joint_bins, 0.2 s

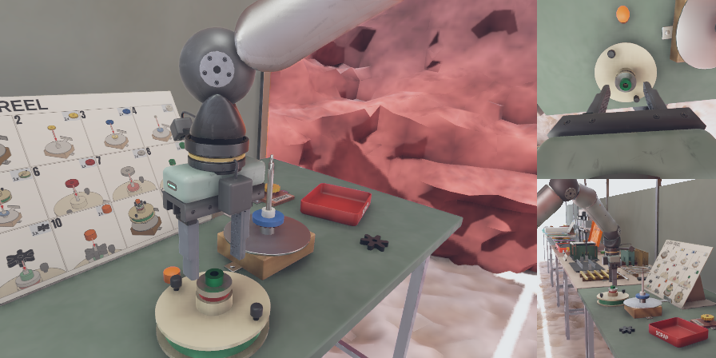R joints 14 43 50 98 -39 57 -128, 541 192 98, 1 0 -100, -4 -100 0, 59. Torso joints 479. Camera 243 425 333, 64 -69 -32, -72 -69 6

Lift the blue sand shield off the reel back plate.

140 111 136 125 137 136 122 161 128
